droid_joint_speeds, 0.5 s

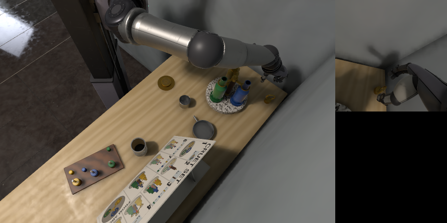R joints 112 40 39 83 85 27 -135, 617 -208 128, -1 0 -100, 99 11 -1, 49, tips 12 9 105, 20 70 105, 5 70 106, -8 34 55. Torso joints 833. Base. Camera 188 -687 873, 1 42 -91, 100 -2 0

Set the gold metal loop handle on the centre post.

[-0.34, -0.09, 0.12, -0.42, 0.25, -0.11, -0.31, 0.33, 0.000, -0.004, 0.000, 0.000, 0.002, 0.000, 0.000, 0.002, 0.000, 0.000, 0.000, 0.000, 0.000, 0.000, 0.000, 0.000]
